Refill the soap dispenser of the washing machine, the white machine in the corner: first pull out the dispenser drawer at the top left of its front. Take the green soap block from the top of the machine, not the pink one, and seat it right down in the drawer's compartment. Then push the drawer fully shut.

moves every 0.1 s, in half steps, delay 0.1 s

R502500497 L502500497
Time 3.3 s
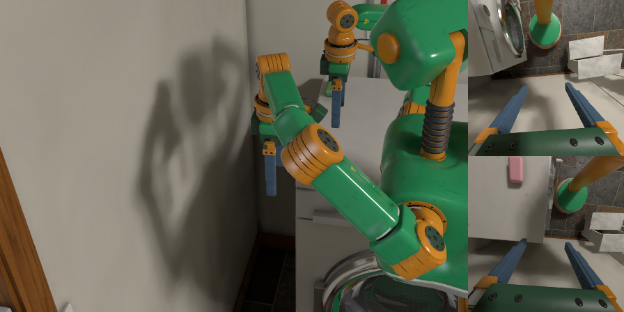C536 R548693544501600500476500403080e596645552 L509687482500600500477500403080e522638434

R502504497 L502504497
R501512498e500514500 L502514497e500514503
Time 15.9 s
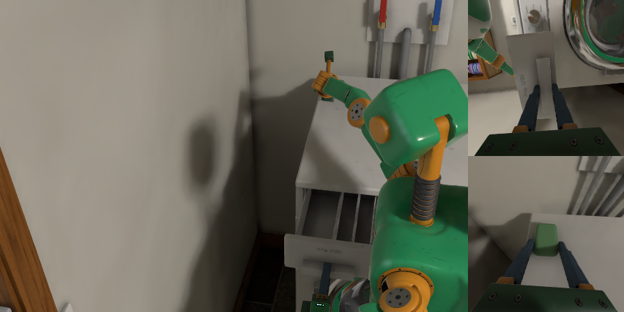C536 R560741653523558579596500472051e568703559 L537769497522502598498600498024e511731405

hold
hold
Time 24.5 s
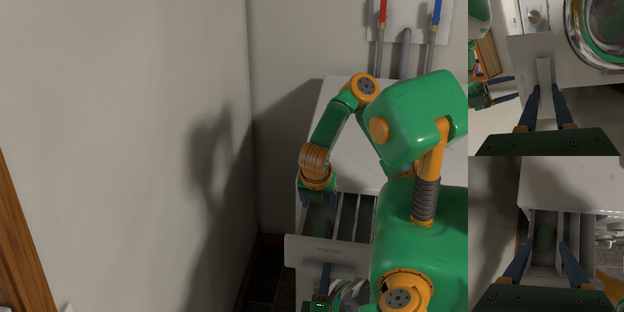C536 R537745528511590541597499475055e559678544 L537769497522502598499600499024e511732405

R504486505 L507498510497500500500
R507472517502500501506 L509498526
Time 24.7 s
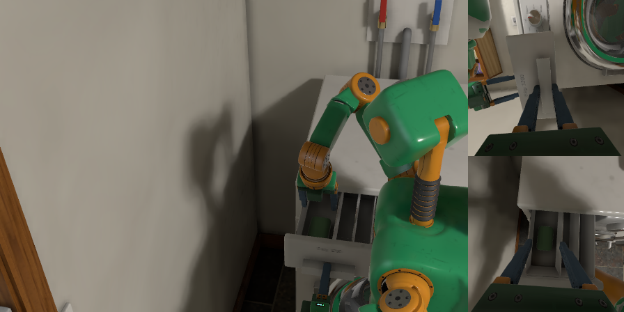C536 R537744528511590541597499475058e559678544 L538769497522502598499600499024e511732405

R510458534 L513500544
R517456556500500500505 L516500563
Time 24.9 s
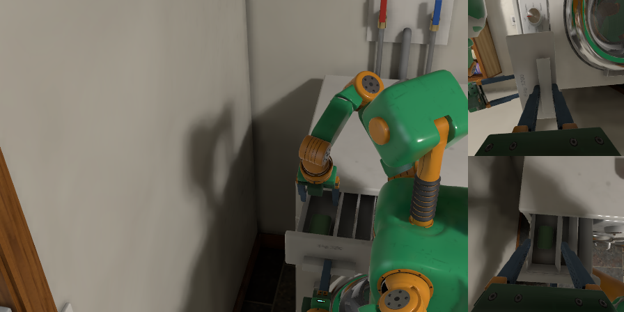C536 R538741531511590542597500475063e562677545 L538769501522502598498600498024e511733407

R521464581 L520500576
R524476591 L518502582498500499500
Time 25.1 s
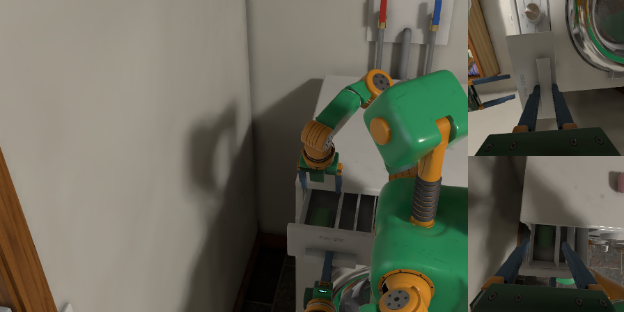C536 R539737535511591541597500475068e567678548 L540769506522502598498600498024e512736411

R521484584 L519502584
R516490563503500500503 L515502582501500498500
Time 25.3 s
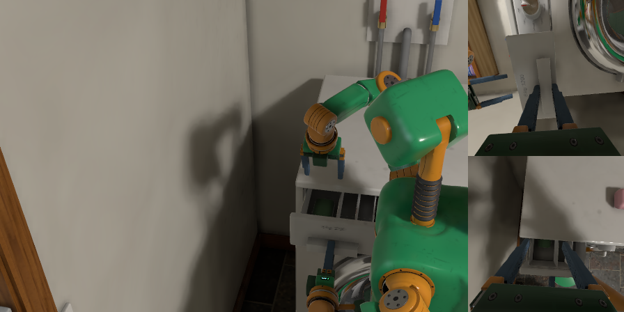C536 R542734547511591539597499476068e574683553 L542769517522502598498600498024e513739418

R511494543 L515502579
R505496523503500500500 L512502570
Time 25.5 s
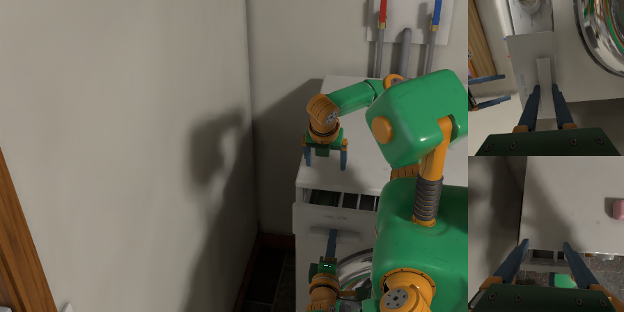C536 R543733552511591539597499476071e579687556 L544769524522502598499600499024e515741426

L509502556
R500498500500500500500 L505502541
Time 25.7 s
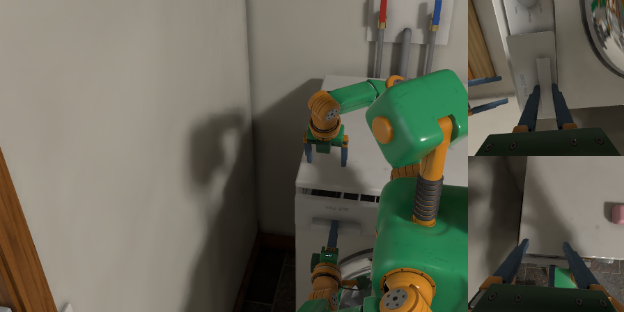C536 R544733555511591539597499476071e580688557 L546769534522501598499600499024e518743433

L502504528
L499504522
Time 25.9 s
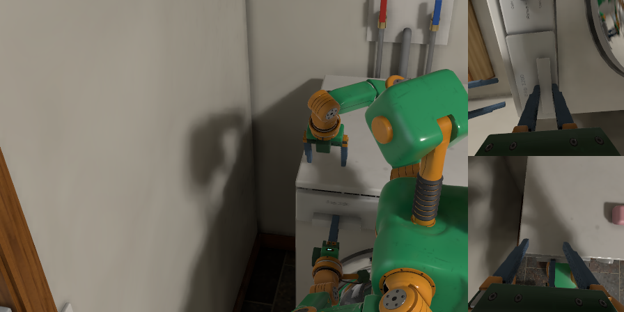C536 R544733555511591539597499476071e580688557 L547769537522501598499600499024e520743437

L500504517500500497500
L499504512500500497518
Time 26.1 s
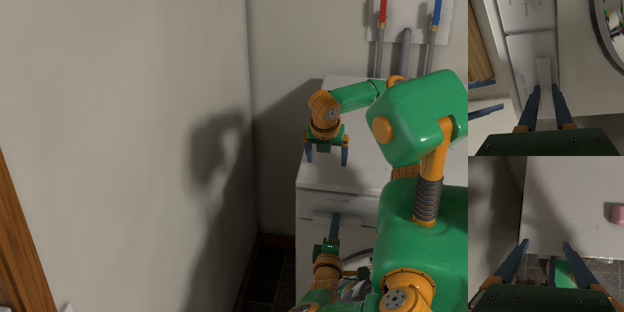C536 R544732554510591539597499476071e580688557 L548769540522501597499600499024e521743439

R497502500 L499502509498500499500
L501500506
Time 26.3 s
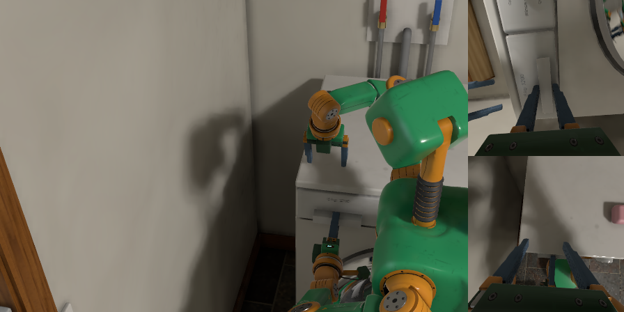C536 R544732554511591539597499476071e580688557 L547769541522501597499600499038e522743441

L502498497500500500500
L502498487502500501503
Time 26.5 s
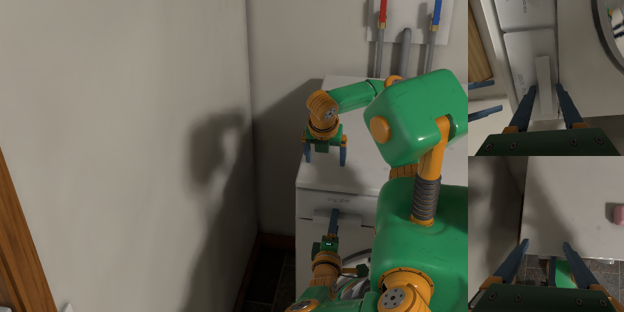C536 R544733555511592539597499476071e580688557 L547769542523502597499600499041e522743441

L499498477
L492498463501500498508
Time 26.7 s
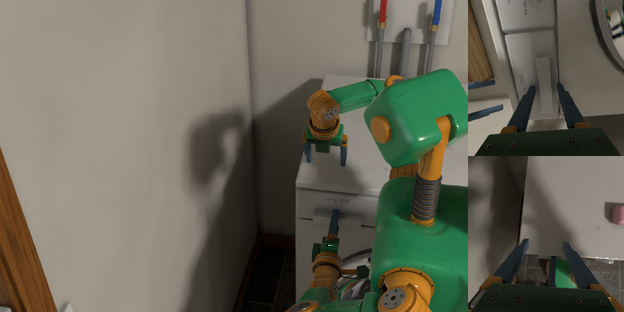C536 R544733555511591539597499476071e580688557 L547769540522501597499600499044e521743440

L487500442
L485500428500500500509
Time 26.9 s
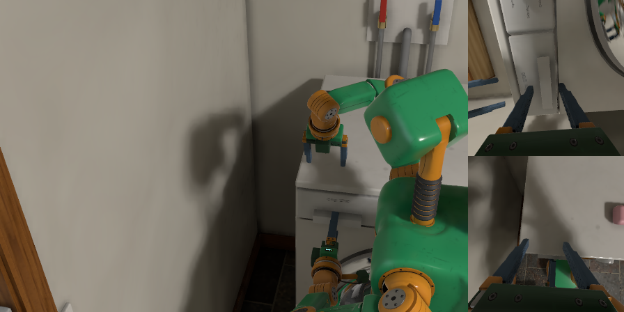C536 R544733555511591539597499476071e580688557 L547769537522501597499600499052e520743437

L484498422
L487496432
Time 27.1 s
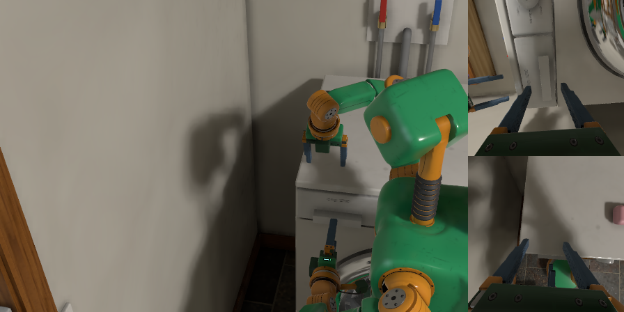C536 R544733555511592539597499476071e580688557 L544769528522501598499600499061e517743430

L492498453
L497498476
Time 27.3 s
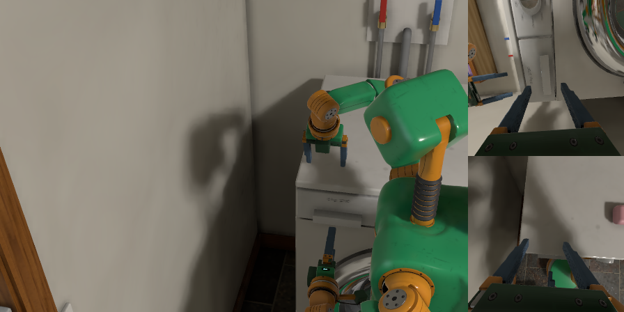C536 R544733554511592539597499476071e580688557 L543769521522501598499600499061e515742423

hold
L502500497500500500503
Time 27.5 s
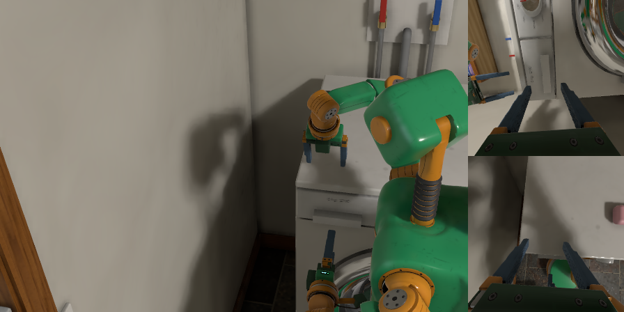C536 R544733555511592539597499476071e580688557 L542769519522501598499600499061e514741421

hold
hold
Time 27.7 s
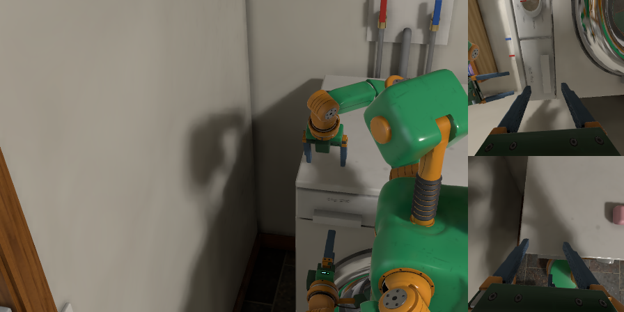C536 R544733555511592539597499476071e580688557 L543769519522501598499600499064e514741421

hold
hold
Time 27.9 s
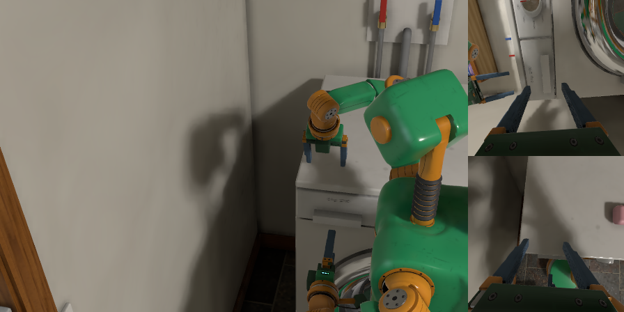C536 R544733555511591539597499476071e580688557 L543769519522501598499600499064e514741421

Re502494497
hold
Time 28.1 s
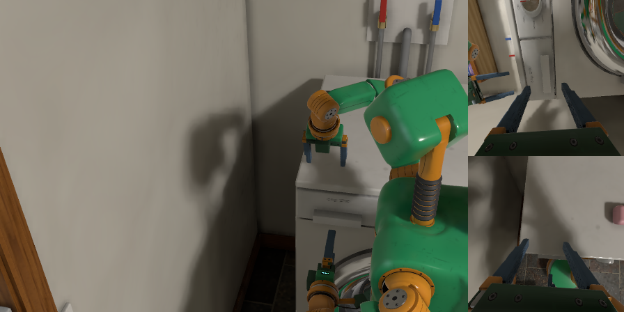C536 R544733555511591539597499476071e580688557 L543769519522501598499600499064e514741421

hold
hold
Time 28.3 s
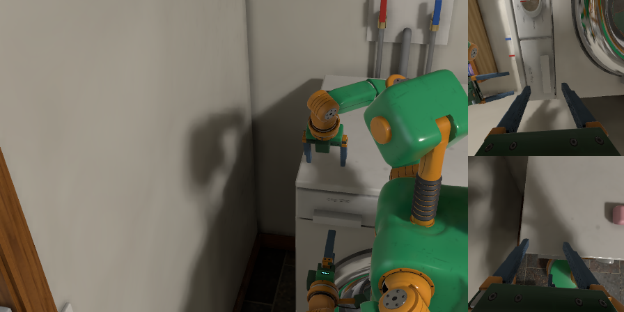C536 R544733555511591539597499476071e581687556 L543769519522501598499600499064e514741421

hold
hold
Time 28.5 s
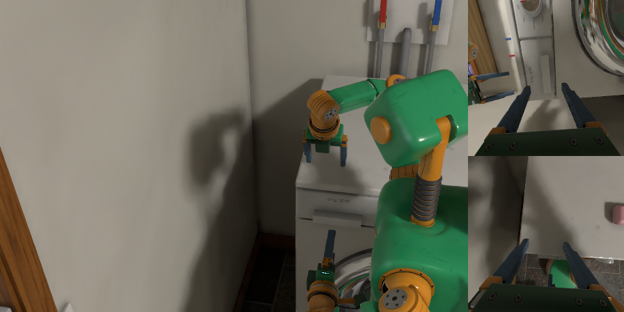C536 R544733555511591539597499476071e581687556 L543769519522501598499600499064e514741421

hold
hold
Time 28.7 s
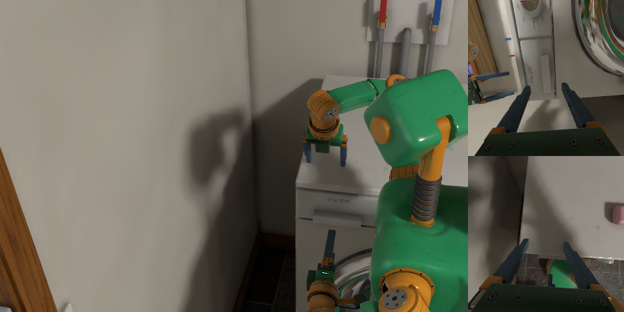C536 R544733555511591539597499476071e581687556 L543769519522501598499600499064e514741421

hold
hold
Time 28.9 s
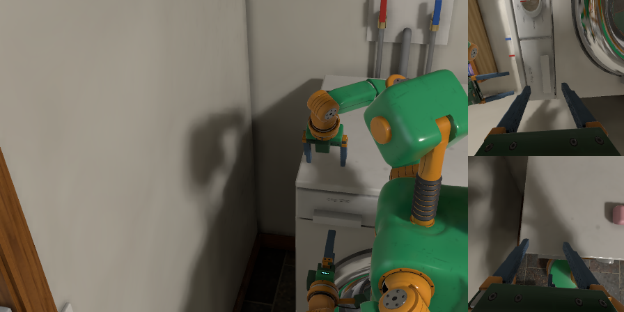C536 R544733555511591539597499476071e581687556 L543769519522501598499600499064e514741421

hold
hold
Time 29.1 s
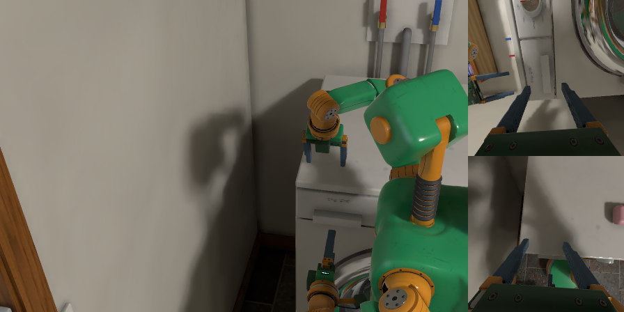C536 R544733555511591539597499476071e581687556 L543769519522501598499600499064e514741421

done
